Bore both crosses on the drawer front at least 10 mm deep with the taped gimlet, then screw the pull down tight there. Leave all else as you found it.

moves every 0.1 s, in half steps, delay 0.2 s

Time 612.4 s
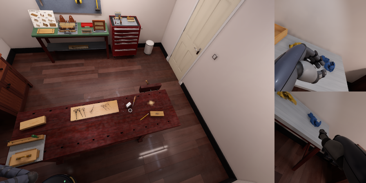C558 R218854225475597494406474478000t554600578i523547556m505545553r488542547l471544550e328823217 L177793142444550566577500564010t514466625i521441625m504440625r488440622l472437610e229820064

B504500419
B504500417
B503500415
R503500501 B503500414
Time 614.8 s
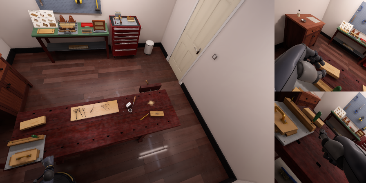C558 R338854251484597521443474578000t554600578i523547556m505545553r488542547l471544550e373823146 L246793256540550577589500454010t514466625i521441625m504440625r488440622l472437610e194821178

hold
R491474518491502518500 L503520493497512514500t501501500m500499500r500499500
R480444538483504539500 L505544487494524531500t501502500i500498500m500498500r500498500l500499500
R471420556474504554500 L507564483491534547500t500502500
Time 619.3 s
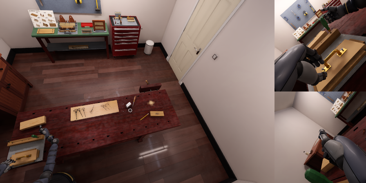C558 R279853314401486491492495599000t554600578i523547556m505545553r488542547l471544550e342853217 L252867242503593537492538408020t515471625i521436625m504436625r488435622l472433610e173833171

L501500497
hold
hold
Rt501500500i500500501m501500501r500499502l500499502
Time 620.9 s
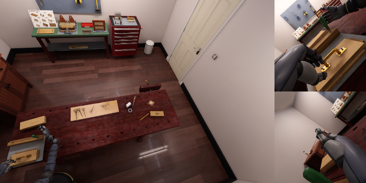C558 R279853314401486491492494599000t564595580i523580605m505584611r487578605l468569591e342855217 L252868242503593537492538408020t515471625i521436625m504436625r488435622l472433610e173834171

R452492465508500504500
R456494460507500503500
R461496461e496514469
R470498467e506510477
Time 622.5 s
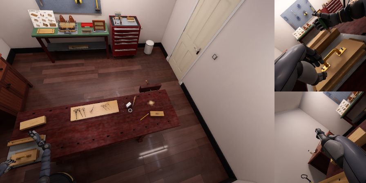C558 R263852300402484490492488599000t565595580i522569599m505572605r487566599l470559585e336859206 L252868242503593537492538408020t515471625i521436625m504436625r488435622l472433610e173834171

Ri500492490m500491489r500492489l501494491
Ri500493490m500493489r500494489l500495491
Ri500494490m500493489r500494489l500496491
Ri500494489m500493488r500494489l500496491
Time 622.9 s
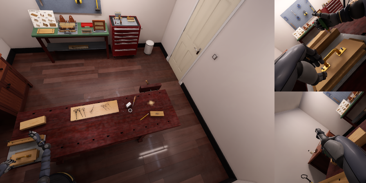C558 R263852300402484490492488599000t565595580i522558587m505559592r487555586l471551575e336859206 L252868242503593537492538408020t515471625i521436625m504436625r488435622l472433610e173834171

Ri500501501m500493488r500494488l500496491
Rm500494488r500495488l500500501
Ri500500499m500501500r501500500l501500500
Ri500499499m500500499r500500499
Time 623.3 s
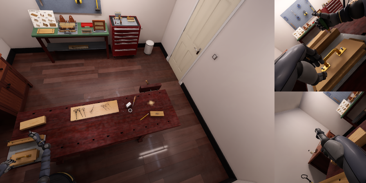C558 R262851300402484490492487599000t565595580i522554581m505550577r488547573l471546565e336859207 L252868242503593537492538408020t515471625i521436625m504436625r488435622l472433610e173834171

Ri500499498m500500498r500500499l500500499
Ri500499497m500500498r499500498
Rm500500497r500500497
Ri500499496m500500497l500500499
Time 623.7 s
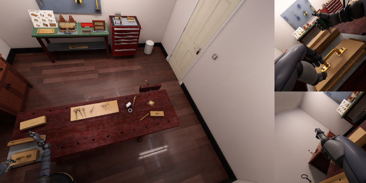C558 R262851301402484489491487599000t566595580i522554581m505549577r488546573l471546566e336859207 L252868242503593537492538408020t515471625i521436625m504436625r488435622l472433610e173834171

Ri500499496m500499496r500499497
hold
Ri500499496m500499496r500499497l500500498
Ri500499496m500499496r500499497
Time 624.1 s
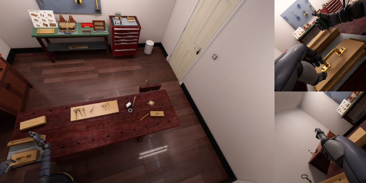C558 R262851301402484489491487599000t566595580i522553579m505549576r488545572l471546566e336859207 L252868242503593537492538408020t515471625i521436625m504436625r488435622l472433610e173834171

Ri500499497l500500499
Ri500500501m500501502r500501502l500501502
Ri500504507m500506512r500505510l500502505
Ri500504509m500513519r500509514l499505508
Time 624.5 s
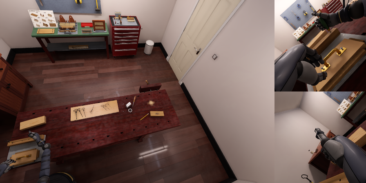C558 R262851301402484489491487599000t566595579i522553578m505548575r488544571l471546565e336859207 L252868242503593537492538408020t515471625i521436625m504436625r488435622l472433610e173834171

Ri500507510m500512516r500511515l499505509
Rl499505508
hold
Ri500501500l500501502
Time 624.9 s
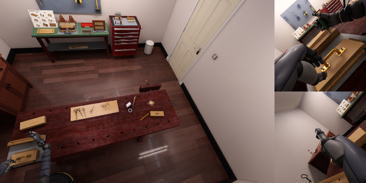C558 R263852300402484490492488599000t565595580i522558589m505559594r488554588l470551575e337859207 L253868242503593537492538408020t515471625i521436625m504436625r488435622l472433610e173834171

R499500498
R501500494
R504502492
R506502491
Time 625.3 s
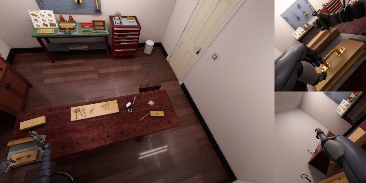C558 R263852300402484490492488599000t565595580i522560590m505561595r488557590l470552578e336859206 L252868242503593537492538408020t515471625i521436625m504436625r488435622l472433610e173834171

R504502492i500495491m500495490r500495491l501496492
R502500496i500494490m500494489r500495489l501496491
Ri500494490m500494488r500495489l500500499
Ri500501503m500493488r500494488l500502505
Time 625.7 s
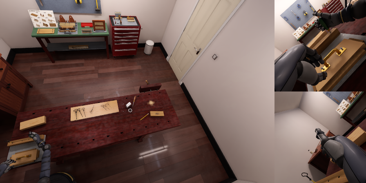C558 R264852299402484490492488599000t565595580i523557585m505558589r488554585l471550574e337860205 L252868242503593537492538408020t515471625i521436625m504436625r488435622l472433610e173834171

R501500497m500494488r500494488
Ri500500499m500496492r500496493l500500499
Rt499501500i500499499m500500499r500500499l500499499
Rt497502500i500499498m500500499r500500499l500499499
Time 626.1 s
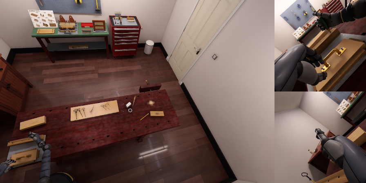C558 R263852299402484490492487599000t565595580i522556586m505550576r488546572l471551576e337860205 L252868242503593537492538408020t515471625i521436625m504436625r488435622l472433610e173834171

Rt496502499i500499497m500500498l500499498
Ri500498497
Rt497501499i500498496m500500497l500499498
Rt496502499i500498496m500500497r500500497l500499498
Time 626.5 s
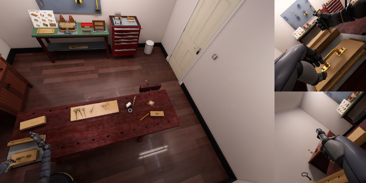C558 R263852299402484489491487599000t562597579i522555582m505549577r488546572l471550574e337860205 L252868242503593537492537408020t515471625i521436625m504436625r488435622l472433610e173834171

Rt495502499m500499496r500499497
Ri500498496
Rt497501500m500499496r500499497l500499498
R502498496m500499496
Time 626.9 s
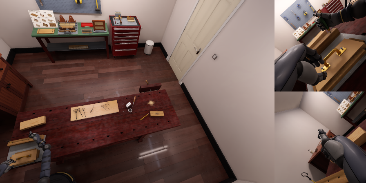C558 R263852299402484489491487599000t557599578i522553580m505548576r488545571l471549571e337860205 L252868242503593537492537408020t515471625i521436625m504436625r488435622l472433610e173834171

R501488502494502499500i500499496r500500497e519498504
R501474504492502498500t501500500i500499496m500499496r500500497l500499498e538496513
R501458502t504498501i500499496m500500496r500500497e536494514
R500456500t506497501i500499496m500500496
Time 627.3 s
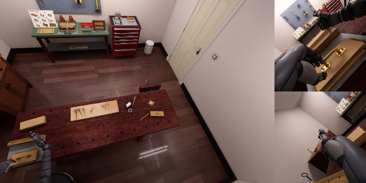C558 R263851300402485490491490599000t556599578i522551578m505547574r488544571l471548569e339860206 L252868242503593537492537408020t515471625i521436625m504436625r488435622l472433610e173834171

R497452499t507497501i500499496m500500496r500500497l500500498
R499452498497500499500i500499496m500500496r500500497e520498508
R502460482497494499500i500499496m500500496
R507470461500488500500r500500496l500500499
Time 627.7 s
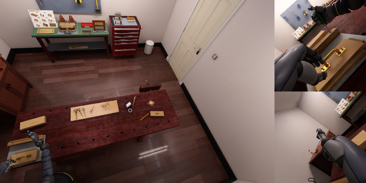C558 R263841300402485490492491599000t563596579i522549577m505546574r488544570l471547567e345858208 L252868242503593537492538408020t515471625i521436625m504436625r488435622l472433610e173834171

R505482441500484500500i500499496m500500495
R498492423500480500500l500500499
R493498412500478500500i500499496r500500496
R491500409501478502500m500500495l500500499
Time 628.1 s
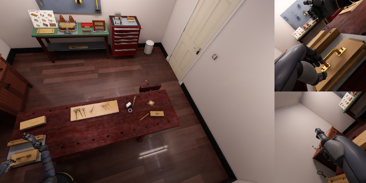C558 R264835290403485481482492598000t565595579i522548576m505545573r488543569l471547566e352859207 L253868242503593537492538408020t515471625i521436625m504436625r488435622l472433610e173834171

R492504411501478502500
R495506411500478500500i500499496r500500496l500500499
R498512416500478500500
R499518425500478500500m500500495l500500499
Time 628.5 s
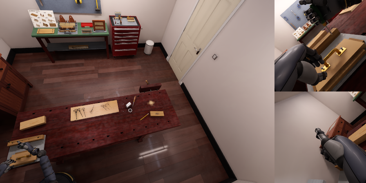C558 R262836270407485466467492594000t565595579i522547576m505544572r488542568l471547566e357860198 L252868242503593537492538408020t515471625i521436625m504436625r488435622l472433610e173834171

R501516441500482500500i500499496
R499512457502486499500r500500496l500500499e514498488
R500510468502490499500m500501495e512498492
R501506477501494502500i500500495l500500499e505498494
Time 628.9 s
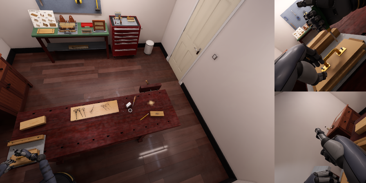C558 R262839254413485454454492589000t565595579i522546575m505543571r488541568l471546565e361861191 L252868242503593537492538408020t515471625i521436625m504436625r488435622l472433610e173834171

R501502487500496500500m500501495r500501496e502500496
Rl500500499
Ri500500495m500501495
Rl500500498
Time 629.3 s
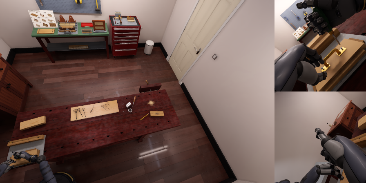C558 R263840250415485450451492587000t565595579i522545575m505542571r488540567l471545565e363861190 L252868242503593537492538408020t515471625i521436625m504436625r488435622l472433610e173834171

R500500500500496500500r500501496
R507502500500478500500i501500495m500501495
R514504500502458499500l500500499
R520504501502440499500
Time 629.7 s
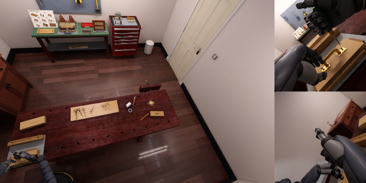C558 R263840250416485447448492585000t566595579i522545574m505542571r489540566l471545564e362861190 L252868242503593537492538408020t515471625i521436625m504436625r488435622l472433610e173834171

R524506500502426499500i500500495m500501495r500501496l500500498
R526504499502418499500
R525504495503416498500
R523504491504420499500m500501494r500501496l500500498
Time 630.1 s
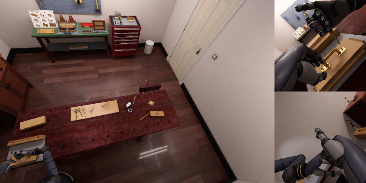C558 R269842248450486415415491552000t566595579i522544574m505542570r489539566l471544564e360856208 L252868242503593537492538408020t515471625i521436625m504436625r488435622l472433610e173834171

R522502492504426499500i500500495
R517502493502440499500e438452565
R511502495502454499500r500501496l500500498e456456550
R507500495502474499500e479474529
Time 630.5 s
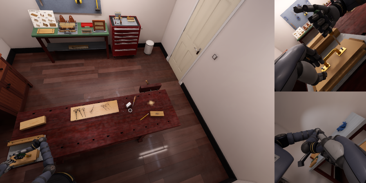C558 R276842246503488401400491498000t566595579i522544573m505541569r489539565l471543563e346847229 L252868242503593537492538408020t515471625i521436625m504436625r488435622l472433610e173834171

Ri500500497m500501497r500501498l500500499
hold
Ri500500496m500501495r500501496l500500499
hold
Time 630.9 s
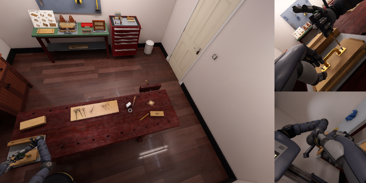C558 R278843246518488402402492483000t566595579i522543573m505540570r489538565l471543563e340841236 L252868242503593537492538408020t515471625i521436625m504436625r488435622l472433610e173834171

R499502503497500502500m500502496r500501497
R501502504492500506500m500502496
Ri500501497
hold
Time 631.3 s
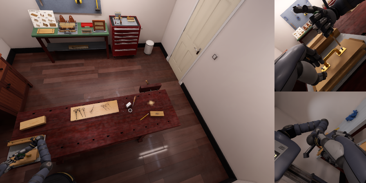C558 R278843246518486403402491483000t566595579i522543573m505540569r489538565l471542562e340841236 L252868242503593537492538408020t515471625i521436625m504436625r488435622l472433610e173834171

hold
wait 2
R499498498e505496504
hold
hold
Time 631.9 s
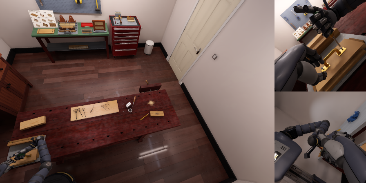C558 R278843246518485403402489483000t566595579i522543573m505540569r489538565l471542562e339841236 L252868242503593537492538408020t515471625i521436625m504436625r488435622l472433610e173834171

R499502498500504500500
R497506499500508500500
R499510498500508500500
R499512498500506500500
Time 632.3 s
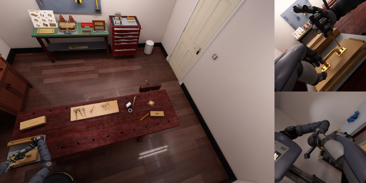C558 R277843246517485403402489484000t566595579i522543573m505540569r489538565l471542562e340841236 L252868242503593537492538408020t515471625i521436625m504436625r488435622l472433610e173834171

hold
Ri500501499m500501500r500501500l500501500
hold
Ri500501499r500501500
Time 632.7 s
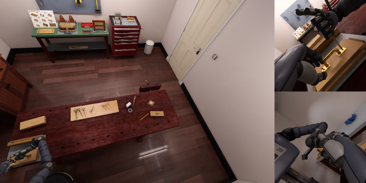C558 R277844246513485402401489488000t566595579i522543573m505540569r489538565l471542562e341842235 L252868242503593537492538408020t515471625i521436625m504436625r488435622l472433610e173834171

Ri500501499m500501500r500501500
R500502500
R500506500
R497508499498508501500i500499495m500501493r499501495l500500498
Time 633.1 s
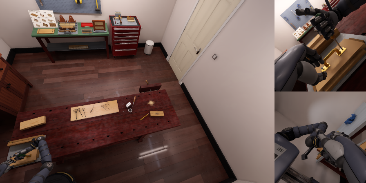C558 R277845246513485402401489488000t566595579i522544575m505541571r489538567l471543563e341842235 L252868242503593537492538408020t515471625i521436625m504436625r488435622l472433610e173834171

R484508499498542501500
R470508499497580499500
R465508502497598499500
R465508509497602499500e588554374
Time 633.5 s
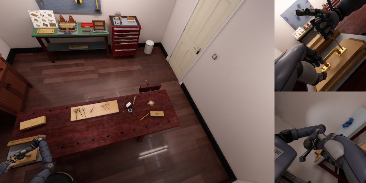C558 R275845245501486401401488501000t566595579i522543574m506540570r488538565l472542563e345844232 L252868242503593537492538408020t515471625i521436625m504436625r488435622l472433610e173834171

R465508519496604501500e564546364
R468508524496604501500
R474506530497604502500
R482506534497604502500
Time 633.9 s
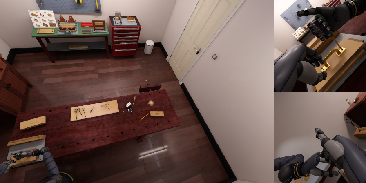C558 R264845248435486425426488566000t566595579i522543573m506540569r488537565l472542563e364856207 L253868242503593537492538408020t515471625i521436625m504436625r488435622l472433610e173834171

R489506537497598502500
R493506536498592504500e380514354
R498506528497566502500
R503508515497532499500
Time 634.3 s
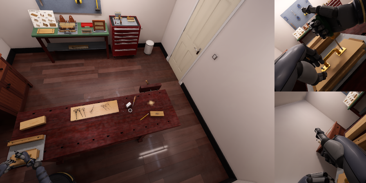C558 R258845256402485488490488599000t566595579i522543573m506540569r488537565l472542563e358863177 L252868242503593537492538408020t515471625i521436625m504436625r488435622l472433610e173834171

hold
hold
R502506503
R502498503
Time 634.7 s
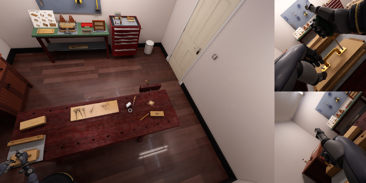C558 R258845261403485517519488597000t566595579i522543573m506540569r488538565l472542562e344863164 L252868242503593538492538408020t515471625i521436625m504436625r488435622l472433610e173834171

R503492501498496501500
R505490489499468503500e572502562
R507492478501438502500e606494604
R511500473500420500500i500501499m500501500r501501500l500501500e600480623
